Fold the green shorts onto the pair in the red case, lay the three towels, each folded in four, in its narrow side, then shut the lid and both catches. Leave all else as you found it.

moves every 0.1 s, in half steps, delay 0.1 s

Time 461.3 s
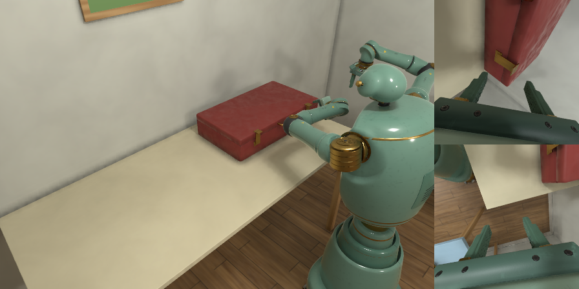C535 R676696648493599507435490575061e745663620 L623714633478553582463418544074e573687551

L470466424480488493504e469482488
L466466426478488493500
L461470430478488493500
L459474438478488493500
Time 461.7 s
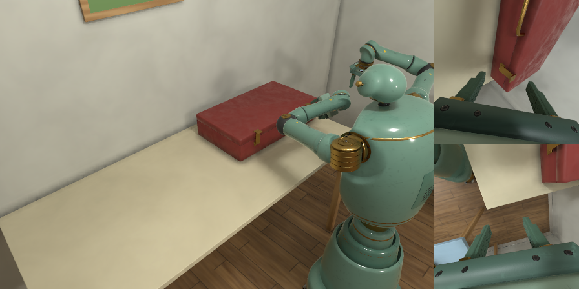C535 R676696648493599507435490575061e745663620 L617708618476565572456427552078e567684548

L457478442476490493504
L457480446474492493500
L457482448476492495500
L457482448476494495500
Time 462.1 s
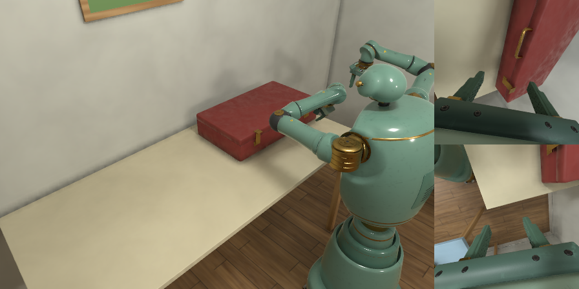C535 R676696648493599507435490575061e745663620 L608703606476577559449439560082e558677544

L457482448476494493503
L457484448476494493500
L458486450478494493500e470472466
L460488452480494493500e470478464
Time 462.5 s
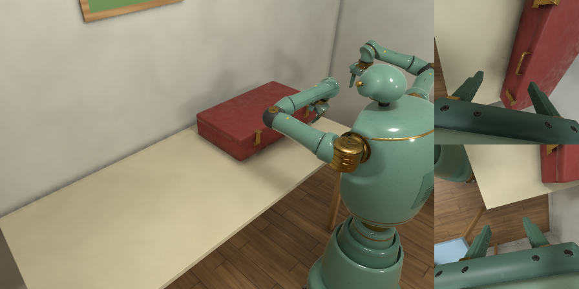C535 R676696648493599508435490575061e745663620 L598700594478587544444451567085e550668536

L462488454480494495503e472474465
L464488456480496495500e476476467
L466490460482496495500
L466492462484496495500
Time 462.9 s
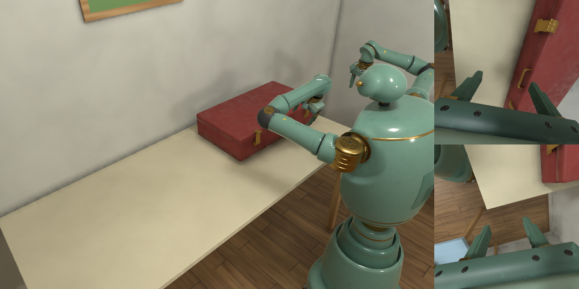C535 R676696648493599507435490575061e745663620 L591697584480593531440463571088e544663528

L470492464486496495500
L474494469488496497500
L477496475488496497500
L489496485
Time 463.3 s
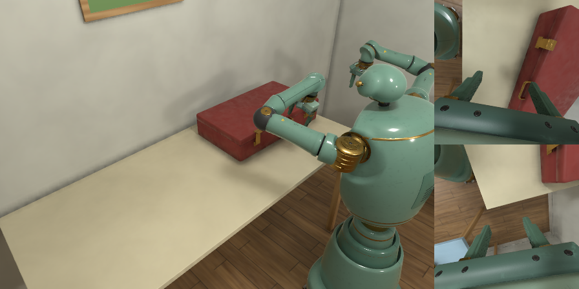C535 R676696648493599508435490575061e745663620 L584696577482596522437472572088e539660521

hold
hold
hold
hold
